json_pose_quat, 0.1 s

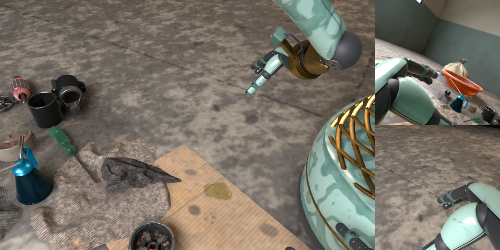R 234 -263 205, 59 -28 -76, -47 -88 -5, 81, tips 13 -10 103, 18 89 104, 3 90 105. L 283 89 207, 35 -92 -17, -92 -30 -25, 81, tips 13 10 103, 18 -89 104, 3 -89 105. Camera 470 234 563, -14 -73 -67, -98 20 -1
{"right": {"position": [0.234, -0.263, 0.205], "rotation": [0.063, 0.908, -0.238, 0.339], "gripper": 0.081, "thumb": [0.013, -0.010, 0.103], "index": [0.018, 0.089, 0.104], "middle": [0.003, 0.090, 0.105]}, "left": {"position": [0.283, 0.089, 0.207], "rotation": [0.295, 0.570, -0.512, 0.572], "gripper": 0.081, "thumb": [0.013, 0.010, 0.103], "index": [0.018, -0.089, 0.104], "middle": [0.003, -0.089, 0.105]}}

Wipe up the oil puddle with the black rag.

{}
